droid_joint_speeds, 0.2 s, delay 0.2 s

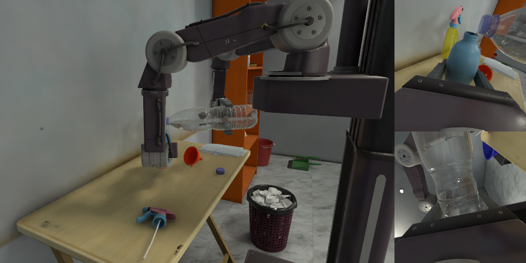R joints 7 85 90 53 93 95, 271 -1 212, -50 87 0, -2 -1 -100, 87. L joints 20 93 84 99 74 3, 498 84 102, 48 -84 -26, -87 -50 0, 70. Torso joints 718. Camera 32 766 388, 41 -87 -27, -91 -42 -1

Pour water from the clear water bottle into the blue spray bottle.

[0.00, 0.00, 0.00, 0.00, 0.00, 0.00, 0.27, 0.00, 0.00, 0.00, 0.00, 0.00, 0.00, 0.42, 0.000]
